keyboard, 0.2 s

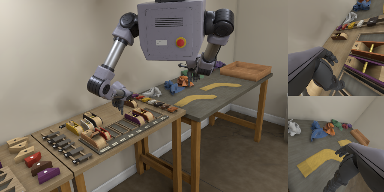R 311 681 1835, -6 100 -4, 38 6 92, 96, tips 15 -12 123, 26 105 124, 5 106 125, -16 106 122, -40 102 103. L -202 756 1569, 0 100 -4, 20 -4 -98, 59, tips 15 -10 124, 24 -84 126, 5 -84 125, -11 -40 66, -27 -38 59. Base. Camera 1698, -2 39 92, 100 6 0

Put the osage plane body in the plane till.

L> a21 r1 s6 q8 x1
